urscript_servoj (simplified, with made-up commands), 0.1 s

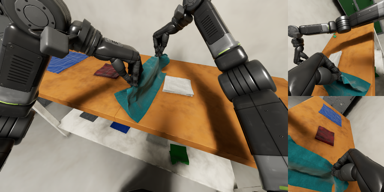R joints 113 23 -54 47 83 -90 -22, 691 -181 1026, 0 0 -100, 69 73 0, 0, tips 14 41 125, 20 52 126, 3 46 125, -12 46 122, -28 49 109. L joints 95 18 -40 102 89 -87 2, 465 -33 1026, 5 -23 -97, -20 95 -24, 0, tips 12 -42 125, 22 -49 125, 3 -52 126, -13 -47 122, -27 -49 109. Torso joints 136. Head -10 30. Camera 206 -16 1212, 71 -15 -69, -16 -99 4
right: servoj([1.9742, 0.4009, -0.9511, 0.8217, 1.4517, -1.5688, -0.3835])
right: rq_move(255)
right: set_thumb([0.014, 0.041, 0.125])
right: set_index([0.020, 0.052, 0.126])
right: set_middle([0.003, 0.046, 0.125])
right: set_ring([-0.012, 0.046, 0.122])
right: set_little([-0.028, 0.049, 0.109])
left: servoj([1.6652, 0.3131, -0.6993, 1.7786, 1.5530, -1.5201, 0.0271])
left: rq_move(255)
left: set_thumb([0.012, -0.042, 0.125])
left: set_index([0.022, -0.049, 0.125])
left: set_middle([0.003, -0.052, 0.126])
left: set_ring([-0.013, -0.047, 0.122])
left: set_little([-0.027, -0.049, 0.109])
set_torso([0.136])
set_head([-0.1707, 0.5192])

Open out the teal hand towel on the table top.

right: servoj([1.9447, 0.4098, -0.9501, 0.8662, 1.4460, -1.5523, -0.3599])
right: set_thumb([0.020, 0.077, 0.107])
right: set_index([0.019, 0.031, 0.117])
right: set_middle([0.005, 0.038, 0.121])
right: set_ring([-0.012, 0.047, 0.122])
left: servoj([1.6653, 0.2512, -0.7171, 1.7434, 1.5599, -1.5038, -0.0119])
left: rq_move(254)
left: set_thumb([0.019, -0.078, 0.108])
left: set_index([0.019, -0.031, 0.117])
left: set_middle([0.005, -0.041, 0.121])
left: set_ring([-0.013, -0.046, 0.122])
left: set_little([-0.028, -0.050, 0.109])
set_head([-0.1732, 0.5194])
